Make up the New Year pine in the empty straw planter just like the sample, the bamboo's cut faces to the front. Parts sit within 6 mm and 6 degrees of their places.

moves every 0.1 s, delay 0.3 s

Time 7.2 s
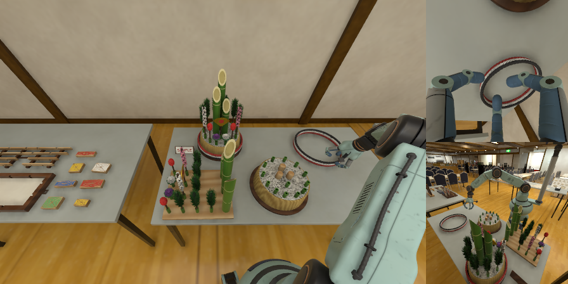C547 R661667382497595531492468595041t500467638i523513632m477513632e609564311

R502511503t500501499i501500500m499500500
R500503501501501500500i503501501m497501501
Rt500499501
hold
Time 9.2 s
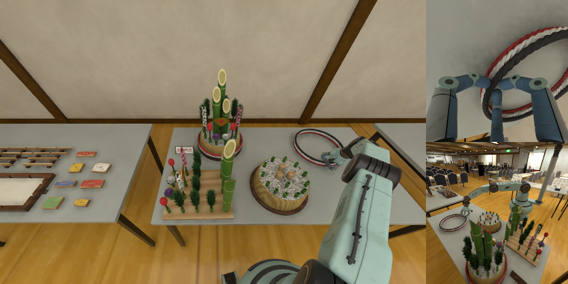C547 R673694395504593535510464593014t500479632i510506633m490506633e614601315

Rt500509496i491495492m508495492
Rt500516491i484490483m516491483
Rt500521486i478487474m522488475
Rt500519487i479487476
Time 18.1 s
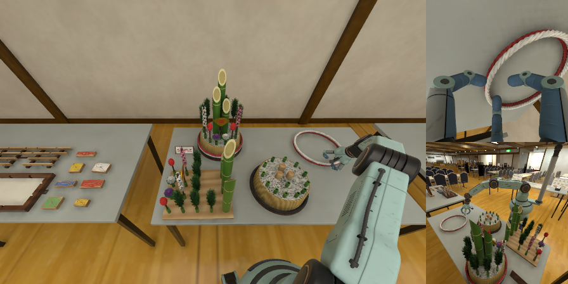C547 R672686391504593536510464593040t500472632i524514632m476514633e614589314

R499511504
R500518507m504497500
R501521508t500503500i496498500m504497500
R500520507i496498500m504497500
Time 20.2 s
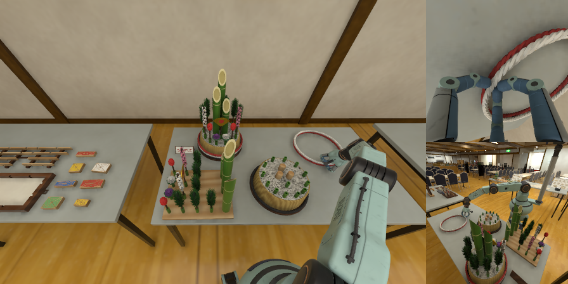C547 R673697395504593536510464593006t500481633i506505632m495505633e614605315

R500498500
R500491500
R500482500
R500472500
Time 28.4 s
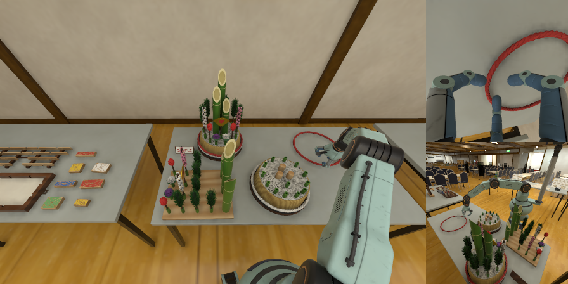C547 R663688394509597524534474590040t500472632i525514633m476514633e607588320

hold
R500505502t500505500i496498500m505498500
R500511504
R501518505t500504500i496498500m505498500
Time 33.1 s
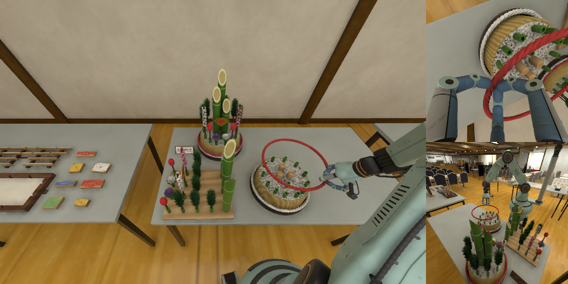C547 R620654339476593527437464569006t500481632i506505632m496505632e592528291

hold
R500501500
hold
hold
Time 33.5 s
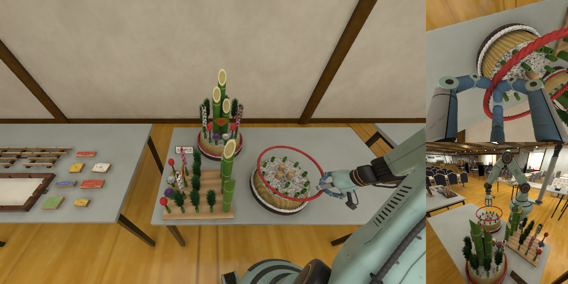C547 R617658334474593525433464564006t500481632i506505632m496505632e593528291

hold
R501508501
R501518501
R502528502501500501500
R502536502
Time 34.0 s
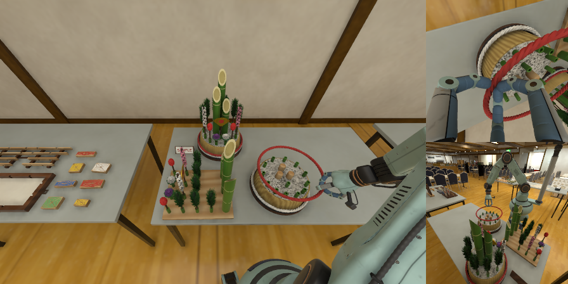C547 R617659335474593525433464564006t500481632i506505632m496505632e594530292

R501538500
R501534499
R501527499
R501519499
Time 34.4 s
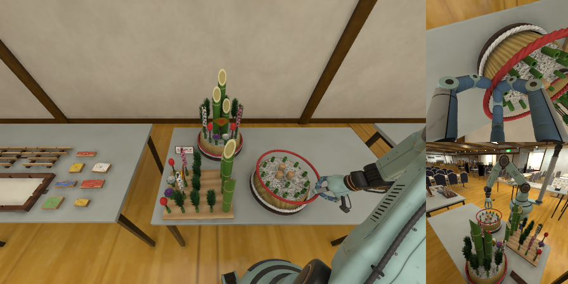C547 R618670335473593525433463564006t500481632i506505632m496505632e599537296

R501510499
hold
R500500499
hold
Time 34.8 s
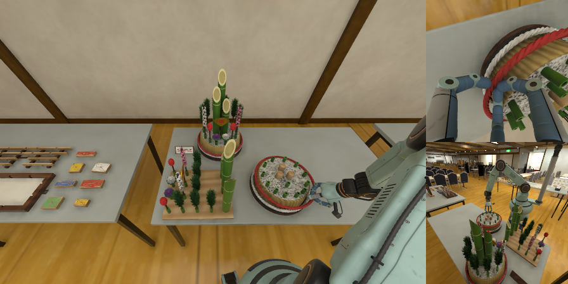C547 R618683335473593525433463564006t500481632i506505632m496505632e605546301

Rt500519488
Rt500513492i486490484m513490484
Rt500502497i503500495m496500495
Rt500493501i516508500m483508500
Rt500491502i517508501m482508501
Rt500491503i515507503m483507502
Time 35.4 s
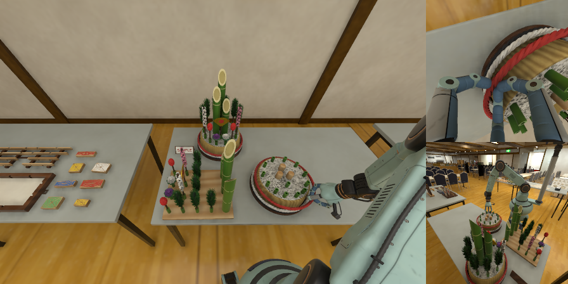C547 R618683335473593525433463564006t500481632i506505632m495505632e605546301

Rt500497500i507503501m492503501
Rm498501500
Rt500501499
hold
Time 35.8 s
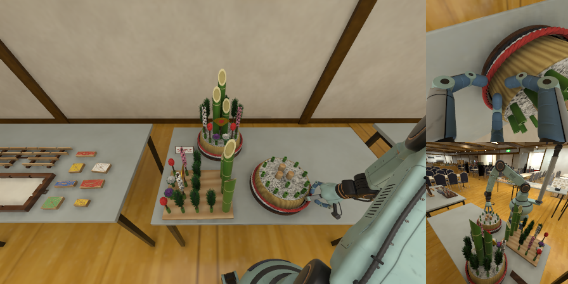C547 R618683335473593526433463564035t500473633i521513632m479512632e605546301

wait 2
R501499500
R502493498
R504485496
R505477495
R505470495
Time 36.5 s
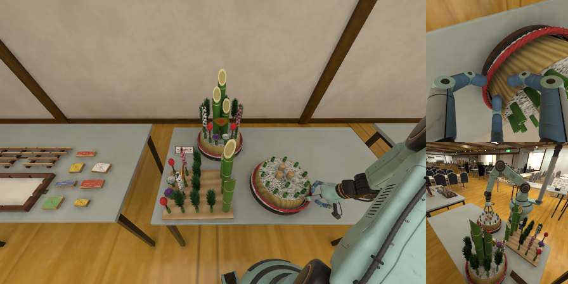C547 R619683335473593526433463564038t500473633i524514632m477514632e605546301

R506463495
R506459495
R504467496
R502478498
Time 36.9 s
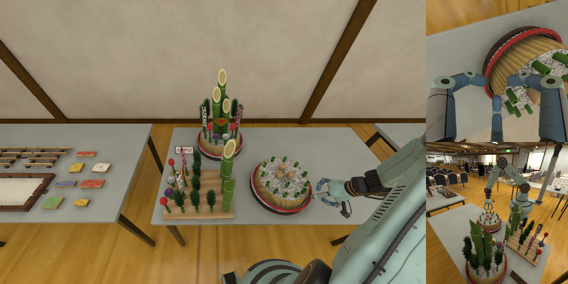C547 R621672332473593526433463564038t500473633i524514632m477514632e602539296

R501490499
hold
R500500500
hold
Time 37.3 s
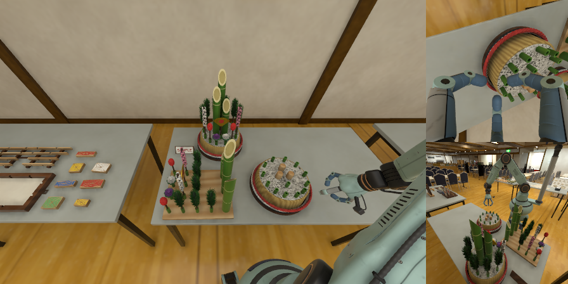C547 R622659331473593526433463564038t500473633i524514632m477514632e597530289

R500499500t500499500m499500500
R501494498
R503490494
R506492488
R509498483
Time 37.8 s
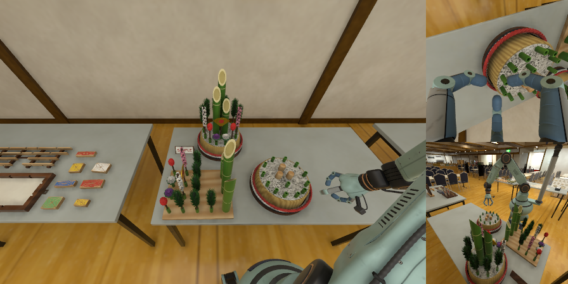C547 R622657330473593526433463564039t500472633i524514632m476514632e596529288

R512510484
R512521488
R511532496499500499500
R509541504498499497500
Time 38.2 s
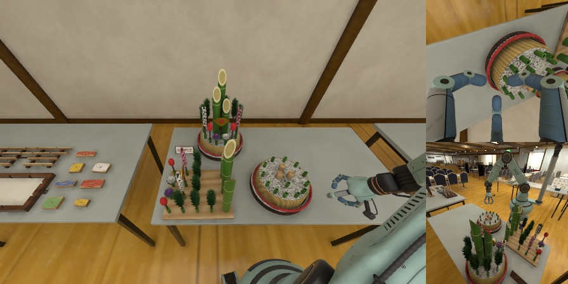C547 R626656325473593526433463564039t500472633i524514632m476514632e597528286

R506546510493496492500
R504546513487493485500
R502543514486492482500
R501539514487493483500
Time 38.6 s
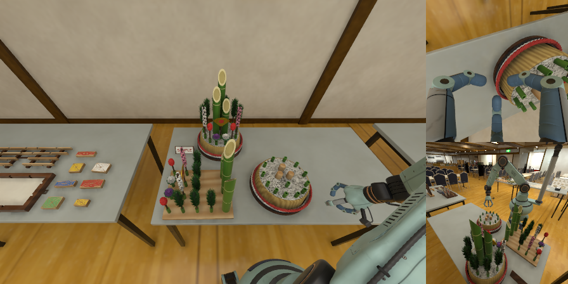C547 R630672324475594523431466564039t500472633i524514632m476514632e605536289

R501530510492495488500
R501520505497498493500
R500510501
hold
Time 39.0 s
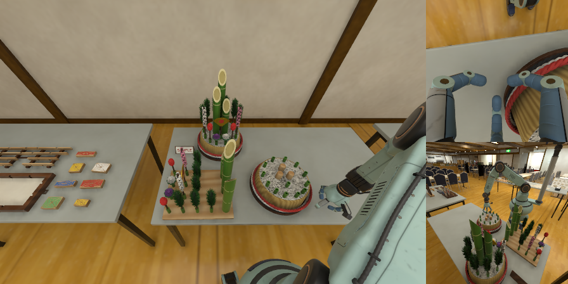C547 R632691329497600501419497559039t500472633i524514632m476514632e603550306

hold
R500500500
hold
Rt500494506i506504506m494504506
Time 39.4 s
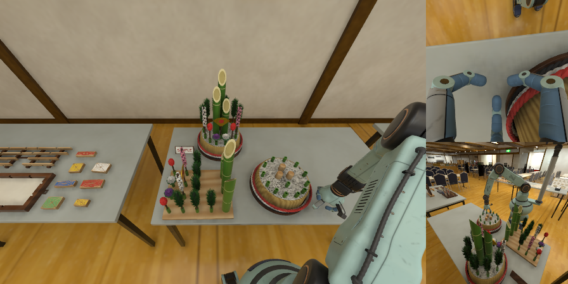C547 R632694330500600500419500559039t500472633i524514632m476514632e603552308

Rt500480513i520512514m480512514
Rt500461515i532519515m469519515
Rt500460508i536521508m465521508
Rt500470500
Rt500483498i516509498m484509498
hold
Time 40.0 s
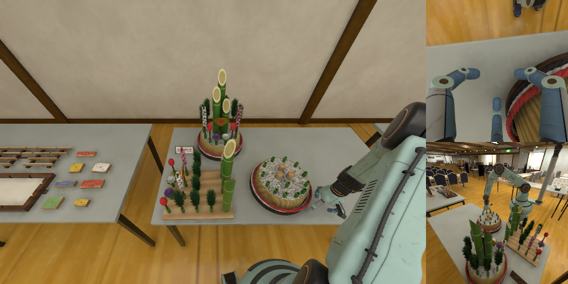C547 R632694330500600501419500559082t500450646i543525646m457525646e603552308

hold
R498504501499499500500
R496507503
R495506504
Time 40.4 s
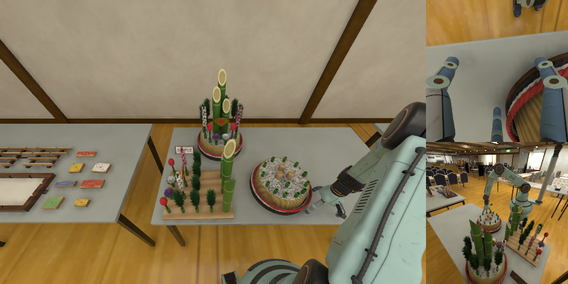C547 R632694330500600501419500559142t500419647i570540647m431540647e603552308

R494504503
R494502503
R496501503
R497500502
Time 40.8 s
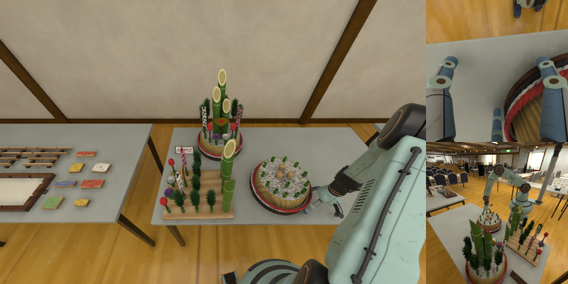C547 R631696331500600500419500558142t500418647i571541647m429541647e603554309

R498500501
hold
hold
R503493498t500506500i495497500m505497500
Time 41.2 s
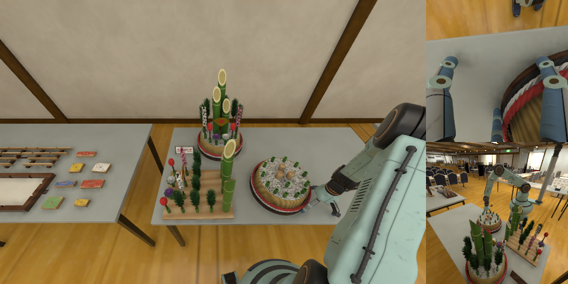C547 R628696332500600500419500558142t500418647i571541647m429541647e601554311

R507484495t500512500i490494500m510494500
R507470495i491495499m509494499
R505458497t500508499i491495499m508495499
R501446499t500506499i491495499m509495499
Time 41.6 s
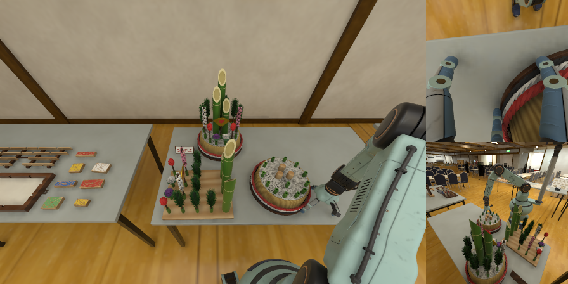C547 R629695332500600500419500558142t500420647i570540647m431540647e601553310

R496437501t500506500i490494500m510494500
R489435502499501500500t500506500i489494500m511494500
R481436503t500507500i489494500m511494500
R472441504499502501500t500508500i489494500m511494500
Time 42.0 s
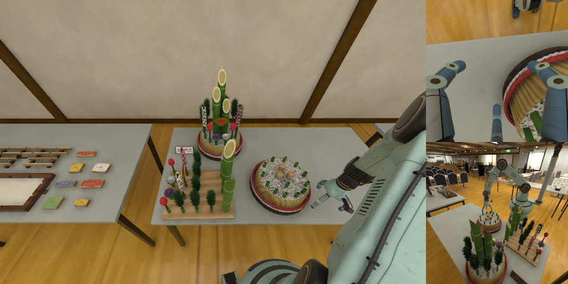C547 R631674331500600500419500558112t500434647i555532646m445532646e593535299

R465444505499503502500t500508500i489494500m511494500
R459448506499502502500t500508500i490494500m511494500
R453450507498502501500t500509500i496497500m504497500
R449455508498503501500t500509500i496497500m504497500
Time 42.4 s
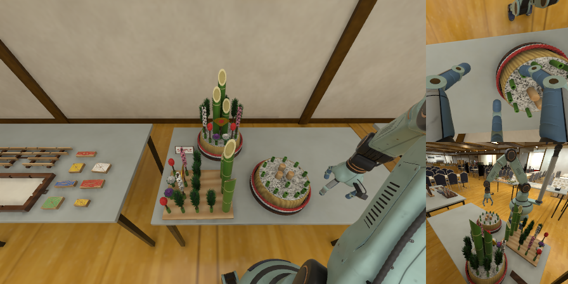C547 R623649332500600500420501560090t500441647i544525646m457525646e581523290

R446459508499503502500t500511500
R445463508499503502500t500503499i495498499m505498499
R443466508499503502500t500512497i482490495m518490495
R441469509499503502500t500504499i496498499m504498499
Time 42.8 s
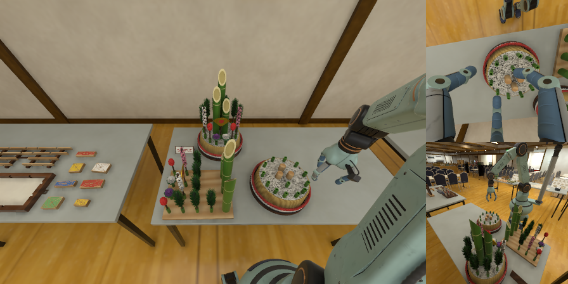C547 R603627334500600498422501563070t500452647i536520647m465520646e565513278

R438471510499503502500t500514498i487492496m513493496
R436474510499503502500t500499502i509505503m491505503
R436477510499504503500
R435480510499504503500
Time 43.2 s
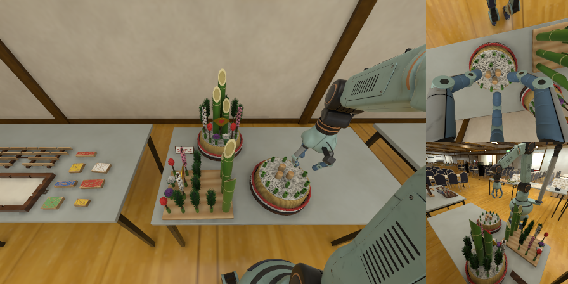C547 R578612338498600497425500566045t500463645i524514644m476514644e554508268

R435482510500503502500
R433485510500503502500t500499500m498501500
R431488511499504503500
R432492511499504503500
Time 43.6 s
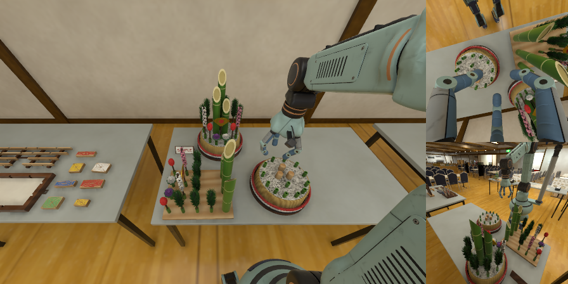C547 R550602342496600496429500570056t500463647i531518647m469518647e550507264

R431494511499504502500
R430498510500503502500
R430502510500503503500
R432507510499504503500
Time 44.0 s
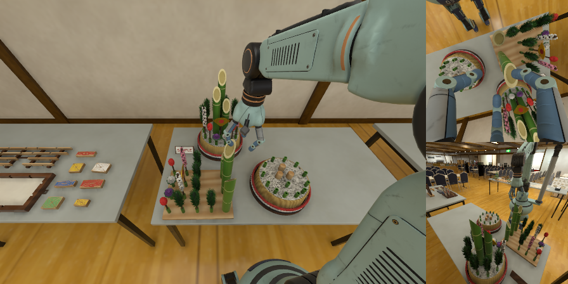C547 R521596346494600495433499574059t500462647i533519647m467519647e546509269

R431511511
R433517511500503502500
R436524509500504503500
R439533508500503503500
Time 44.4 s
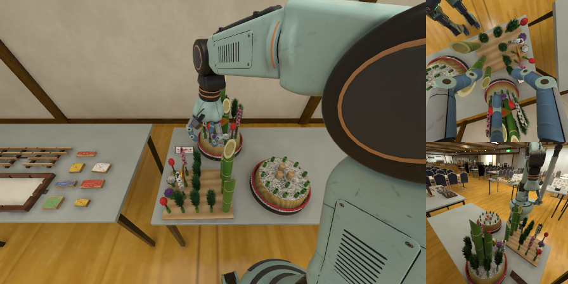C547 R492596350492600495437499577059t500462647i533519647m467519647e536513279

R443542508500503502500
R455551507
R465560505500502502500
R479565502500502502500
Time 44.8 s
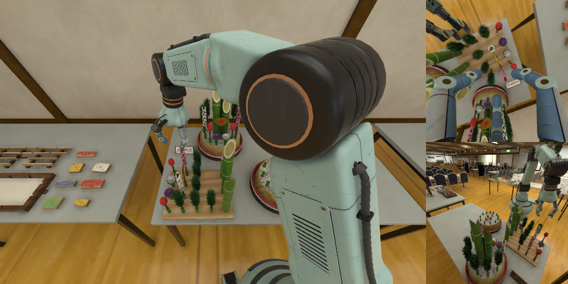C547 R461608355489599494441498580059t500462647i533519647m467519647e518526294

R490569501500502502500
R496570500
R499569500501501501500
R500564500
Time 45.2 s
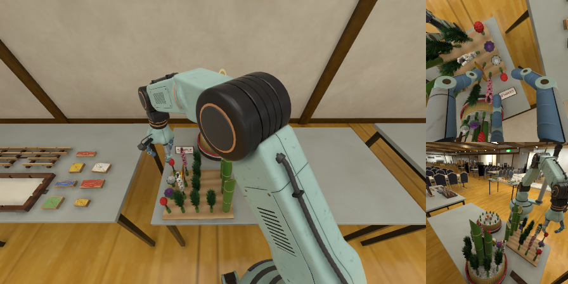C547 R449633357488599494443498582059t500462647i533519647m467519647e508538302

R500557499
R500541499
R500526499
R500513500
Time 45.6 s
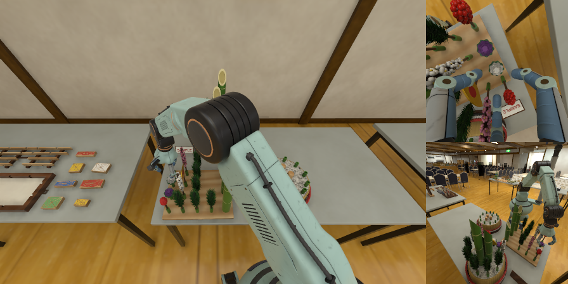C547 R448662357487599494444498583059t500462647i533519647m467519647e502551308

hold
R500500500
hold
R500501500t500505500i495497500m505497500
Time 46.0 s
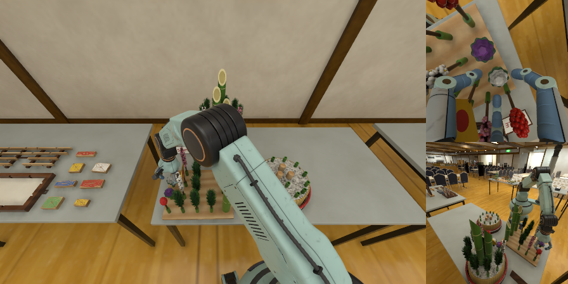C547 R448672357487599495444497583059t500462647i533519647m467519647e500555310

R499504503
R497508505t500505500i495497500
R497513504t500506500i495497500m505497500
R499517502t500505500i495497500m505497500
R500516501t500505500i495497500m505497500
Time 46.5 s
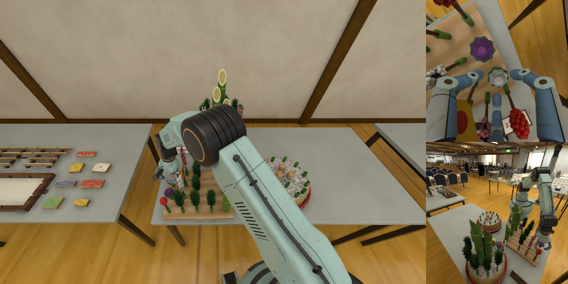C547 R448673357487599495444497583052t500466647i530517647m470517647e500555311

R500512500t500505500i495497500m505497500
R500508500t500503499i497499499m502499499
Rt500507497i493496497m506497497
Rt500510496i489494496m510494496
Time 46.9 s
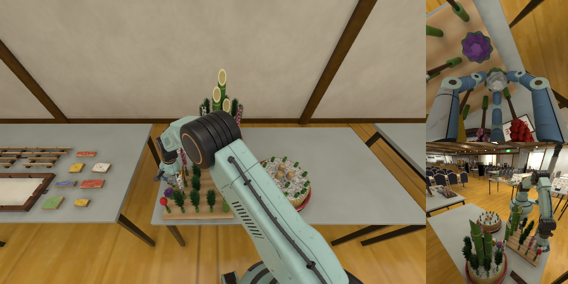C547 R447679358487599495444497583041t500470647i524514647m475514647e498560313

Rt500511496i488493496m511494496
hold
Rt500510497
R500504500m510494496
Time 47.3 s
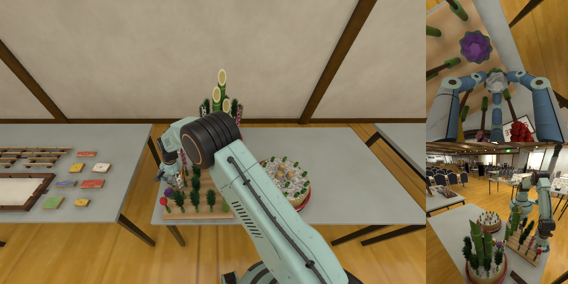C547 R447680359486599495444496583040t500471647i524514646m476514646e498561313

R500497500
R500488500
R500476500
R500466500
R501457500
